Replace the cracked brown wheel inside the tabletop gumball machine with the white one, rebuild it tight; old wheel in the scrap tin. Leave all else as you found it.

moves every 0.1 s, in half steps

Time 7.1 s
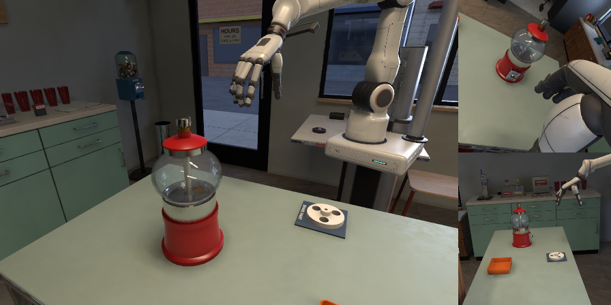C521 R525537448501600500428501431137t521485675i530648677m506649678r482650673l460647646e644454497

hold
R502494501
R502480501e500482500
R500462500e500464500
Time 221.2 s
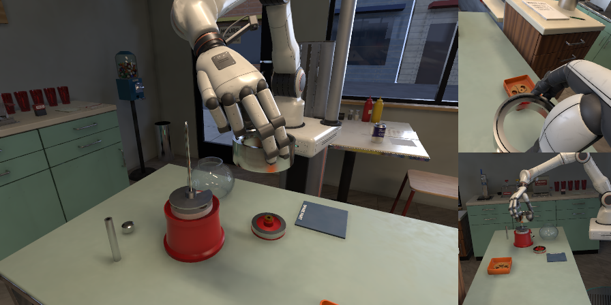C521 R512541363534594507523499403117t522494678i534632678m509632678r485561579l469560572e533453472

R425424525502512501500
R427424525500512500500
R426420526500514500500
R426422526500514500500
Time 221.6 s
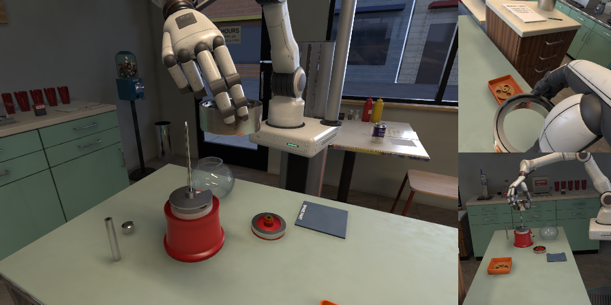C521 R497527366534594504514499401117t522494678i534632678m509632678r485561579l469560572e530452476

R427428525502512501500
R430438524502512501500
R436460523500512500500
R444488520500510500500
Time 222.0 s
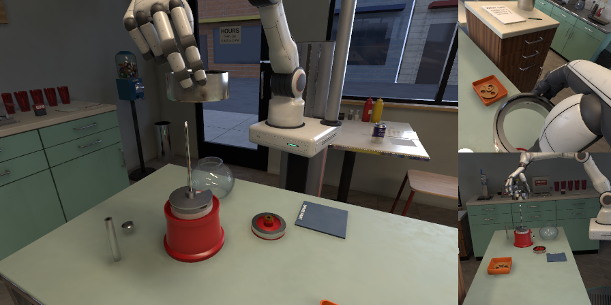C521 R480512372534594500503499400117t522494678i534632678m509632678r485561579l469560572e526453478

R460530516500506500500
R473560510500504500500
R487578506
R495582504
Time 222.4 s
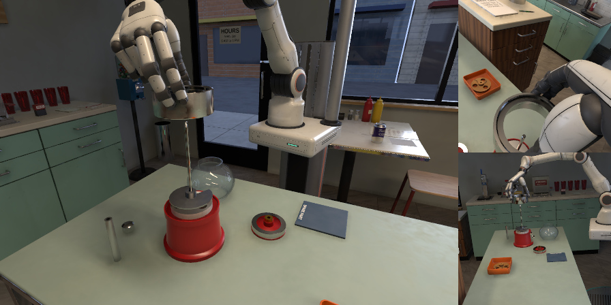C521 R473521373535594499499499400117t522494678i534632678m509632678r485561579l469560572e523455477

R501580503
R502578501
R503580502
R501580503
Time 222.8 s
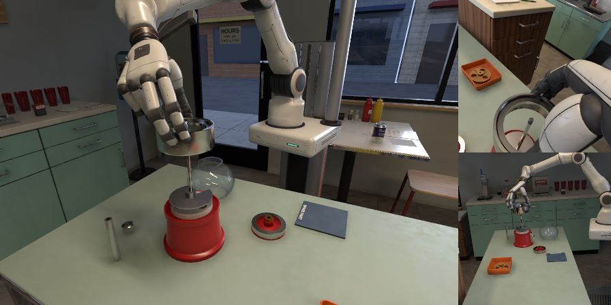C521 R473542374535594499499500400117t522494678i534632678m509632678r485561579l469560572e521457475

R501578503
R501578503
R502576501
R501570503
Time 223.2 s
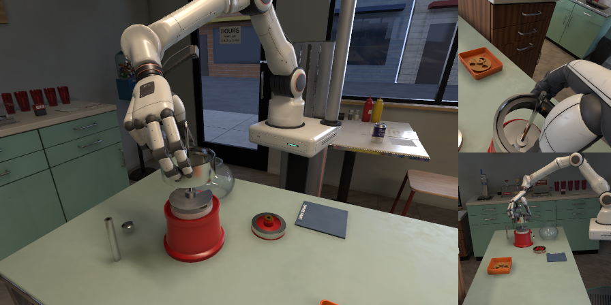C521 R473557374535594499499500400117t522494678i534632678m509632678r485561579l469560572e517461472

R501556503
R501538503
R501516503
hold
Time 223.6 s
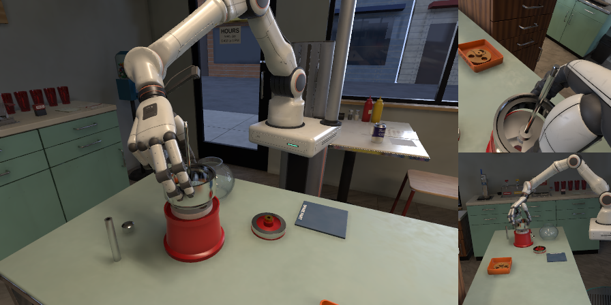C521 R473569374535594499499500400117t522494678i534632678m509632678r485561579l469560572e515463470

hold
R502504501t500522503i498485501m500489500
R501514498
R500518500
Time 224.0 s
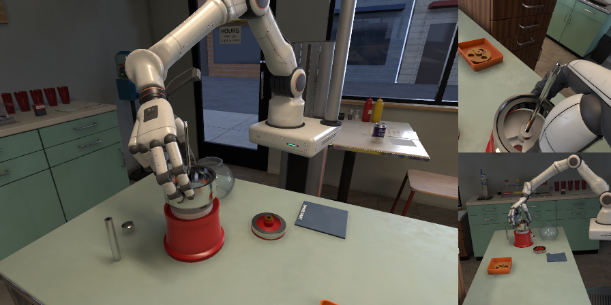C521 R473571374534594499499500400117t521494678i534632678m509632678r485561579l469560572e514464469

R502514501
R501514503
R501514503
R501516503
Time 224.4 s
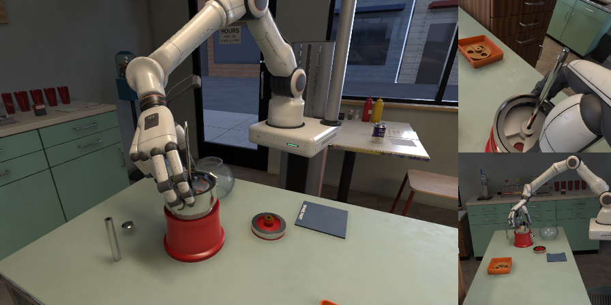C521 R473574373534594499499500400117t521494678i534632678m509632678r485561579l469560572e513465468

R501516503
R502514501
R500512500
R501506503
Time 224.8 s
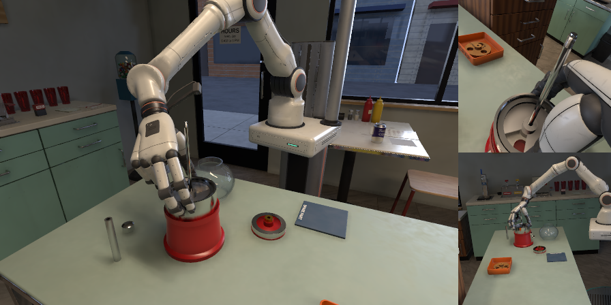C521 R474579373534594499499500400117t521494678i534632678m509632678r485561579l469560572e512466467

hold
R501498503
hold
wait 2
R501498503501500498500t500511502i499492501m500495500
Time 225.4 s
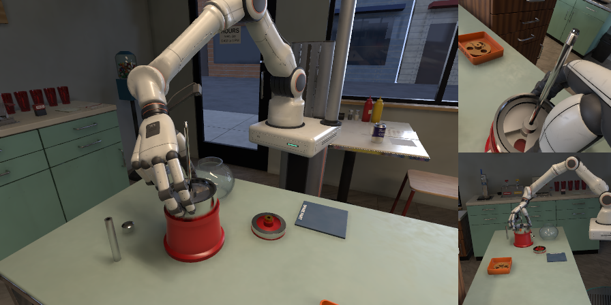C521 R473579373534594499499499400117t521494678i534632678m509632678r485561579l469560572e512466467

Rt501500500i500499500m500499500
Rt500499500i500501500m500501500
Rt500499500i500502500m500502500
Rt500499500i500502500m500502500
Rt500499500i500502500m500503500
Rt500495499i500512500m500512500r500497504l501497503
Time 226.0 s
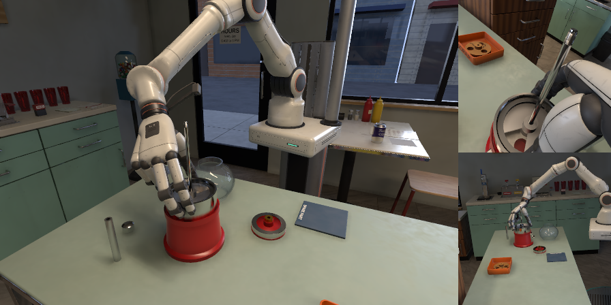C521 R473579374535594500499500400124t521490677i534635678m509635678r485561579l469560572e512467467

Rt500494498i500513499m500514500r501496505l500498504
Rr500497509l501497507
Ri500502499r500499507l501499504
Rr500499505
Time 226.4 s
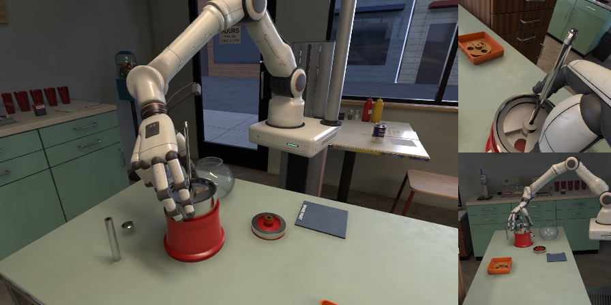C521 R473579374535594500499500400137t521484675i534645678m509649678r486557589l469556579e512467467

Rr500500503l501500502
Rr500500503
Rr500500503l500500502
Rl500500502
Rl500500503
